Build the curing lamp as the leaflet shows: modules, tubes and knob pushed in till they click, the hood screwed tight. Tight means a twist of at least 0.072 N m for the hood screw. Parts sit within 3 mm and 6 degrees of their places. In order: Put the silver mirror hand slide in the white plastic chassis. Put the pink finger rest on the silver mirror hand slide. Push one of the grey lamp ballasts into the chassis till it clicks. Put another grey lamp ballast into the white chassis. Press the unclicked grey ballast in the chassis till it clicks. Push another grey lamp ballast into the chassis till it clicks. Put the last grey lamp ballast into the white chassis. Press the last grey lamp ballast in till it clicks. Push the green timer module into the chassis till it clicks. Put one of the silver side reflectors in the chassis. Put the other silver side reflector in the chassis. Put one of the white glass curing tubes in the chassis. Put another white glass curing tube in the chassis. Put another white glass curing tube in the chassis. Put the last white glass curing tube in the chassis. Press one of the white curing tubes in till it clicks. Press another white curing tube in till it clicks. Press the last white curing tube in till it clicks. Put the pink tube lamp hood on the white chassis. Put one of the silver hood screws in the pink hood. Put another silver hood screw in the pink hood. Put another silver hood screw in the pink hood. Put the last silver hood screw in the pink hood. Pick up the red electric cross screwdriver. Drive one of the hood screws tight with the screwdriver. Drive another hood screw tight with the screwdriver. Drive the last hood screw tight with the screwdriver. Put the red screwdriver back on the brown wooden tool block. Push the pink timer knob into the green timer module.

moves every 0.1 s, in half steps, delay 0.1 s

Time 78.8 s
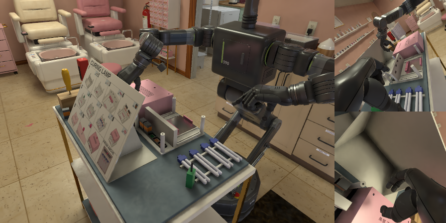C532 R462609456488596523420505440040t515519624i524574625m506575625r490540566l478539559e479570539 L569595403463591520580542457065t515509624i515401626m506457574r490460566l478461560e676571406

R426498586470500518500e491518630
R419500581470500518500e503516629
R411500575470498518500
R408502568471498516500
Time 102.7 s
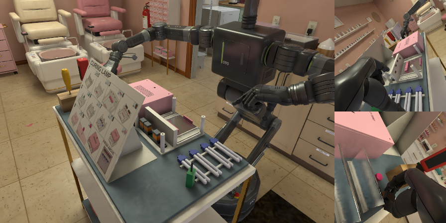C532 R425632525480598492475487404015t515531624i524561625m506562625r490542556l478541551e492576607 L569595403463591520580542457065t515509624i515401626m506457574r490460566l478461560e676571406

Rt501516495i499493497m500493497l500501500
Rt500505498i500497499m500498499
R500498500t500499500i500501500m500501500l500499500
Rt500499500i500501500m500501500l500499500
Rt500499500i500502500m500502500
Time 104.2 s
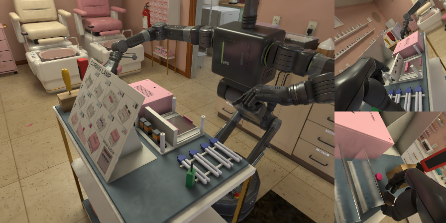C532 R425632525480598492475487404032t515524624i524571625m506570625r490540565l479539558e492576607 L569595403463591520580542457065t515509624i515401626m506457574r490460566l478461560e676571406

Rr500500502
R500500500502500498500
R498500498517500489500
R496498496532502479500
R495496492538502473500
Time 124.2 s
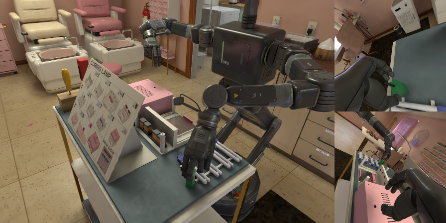C532 R490595510508591458518458411033t515523624i524571626m506571625r490540566l479539560e506571622 L522625369500600500542500591041t515481624i523425625m506426625r490460566l479461560e612569391

R502498500
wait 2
Lt500494500i500505500m500505500
Lt500489500i500511500m500511500
Lt500488500i500511500m500512500
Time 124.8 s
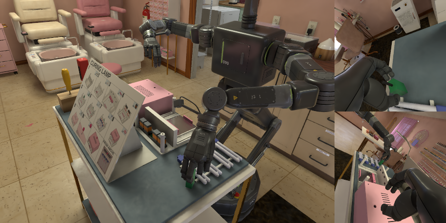C532 R490595510508591458518458411033t515523624i524571626m506571625r490540566l479539560e506571622 L522627369500600500542500591038t515480624i523427625m506427625r490460566l479461560e612569391

Lt500489500i500512500m500511500
Lt500495498i500501499m500502498
Lt502484494i499504497m499505496r500500497l500500498
Lt503474490i498509496m499509494l501500497
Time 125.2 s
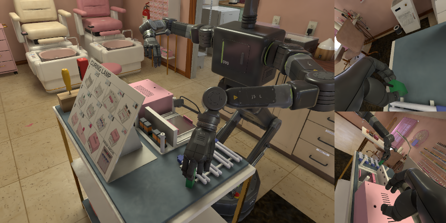C532 R490595510508591458518458411033t515523624i524571626m506571625r490540566l479539560e506571622 L522626369500600500542500591025t515475626i524435626m507435626r490460566l479461560e612569391

Lt503474490i498512496m499512495r500500497
Lt502475491i498513496m500513495r500500497l501499497
Lt502476492i498514496r500500497
Lr500500497l500500498
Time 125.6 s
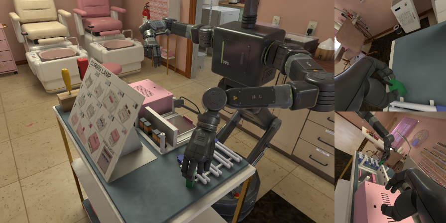C532 R490595510509591458518458411033t515523624i524571626m506571625r490540566l479539560e506571622 L522627369500600500542500591023t515471624i523433625m506434625r490460562l479461556e612569391

Lm499513495r500499497l500500498
hold
Li499513496r500499497l500499498
L502484500
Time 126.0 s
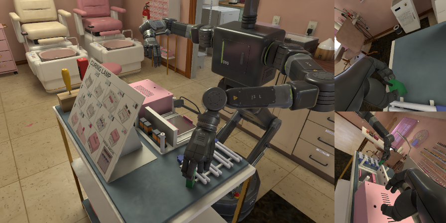C532 R490595510508591458518458411033t515523624i524571626m506571625r490540566l479539560e506571622 L522627369500600500542500591023t515472624i523434625m507434625r490459559l479460553e612569391

L502456502
L495428510498510500500t502475491r500499499l500499499
L488414525498526500500
L479412540500542500500
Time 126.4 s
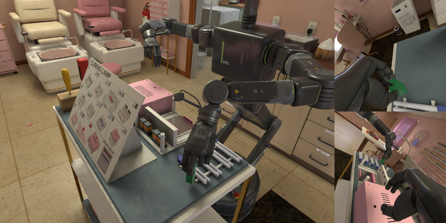C532 R490595510509591458518458411033t515523624i524571626m506571625r490540566l479539560e506571622 L521619369500600500544500590023t515472624i524434625m507434625r490459557l478459552e612567391

L474410550502552500500r499499499e502462504
L469412556500558500500
L469416558500558500500
L469432556500558500500
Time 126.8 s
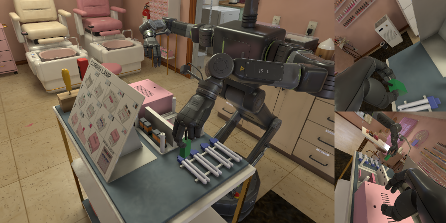C532 R490595510508591458518458411033t515523624i524571626m506571625r490540566l479539560e506570622 L515599380500600499575500566023t515472624i524434625m507434625r490457556l478458551e612559392

L469450554502558500500
L469472556502560500500
L469488556500560500500
L469496556500558500500
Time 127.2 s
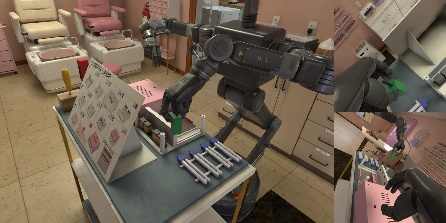C532 R490595510509591458518458411033t515523624i524571626m506571625r490540566l479539560e506570622 L509591390500600500594500534023t515472624i524434625m507434625r490457556l478458551e609558393

L469498556500558500500
L469502556502560500500e461510511
L469504556502560502500
L471514556500558502500
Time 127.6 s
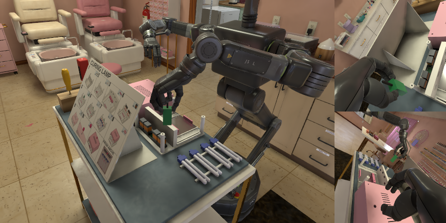C532 R490595510508591458518458411033t515523624i524571626m506571625r490540566l479539560e506570622 L502591402501600500600499492023t515472624i524434625m507434625r490457556l478458551e601560395

L471526556500558500500
L471542556500560500500
L469554556500560500500
L469558554500558502500
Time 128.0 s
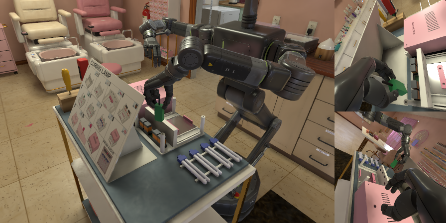C532 R490595510508591458518458411033t515523624i524571626m506571625r490540566l479539560e506570622 L495596414500600500588500452023t515472624i524434625m507434625r490457556l478458551e590565399

L472558552500556502500
L478552542500544500500e445524537
L490546527500526500500e466518523
L499532510500512500500e487512509
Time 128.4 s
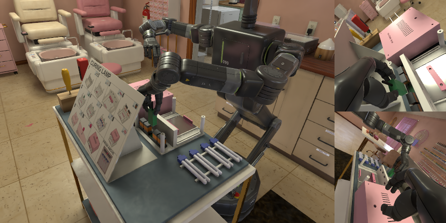C532 R490595510509591458518458411033t515523624i524571626m506571625r490540566l479539560e506570622 L488610425500600500562500421023t515472624i524434625m507434625r490457556l478458551e576573407

hold
hold
L502496500
hold
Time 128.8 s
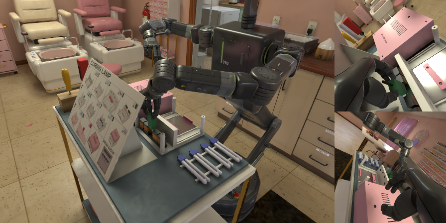C532 R490595510508591458518458411033t515523624i524571626m506571625r490540566l479539560e506571622 L488613426500600500559500419023t515472624i524434625m507434625r490457556l478458551e576574407

L502500500t504471489i497515495m499515494
L502514500t505463483i497519493m499519492
L502528500t505462483i497520493
L504536500502500500500t505461482i498521493m499520491
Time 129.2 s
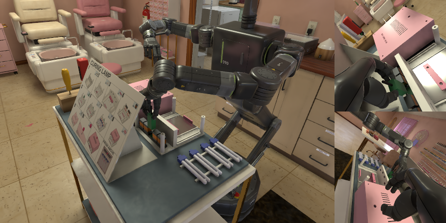C532 R490595510508591458518458411033t515523624i524571626m506571625r490540566l479539560e506571622 L488615426500600500559500419022t516471624i523434625m507435625r490457556l478458551e576576408

L504534500
L504528500
L502520500500502500500t505460481m497520491
L502514500
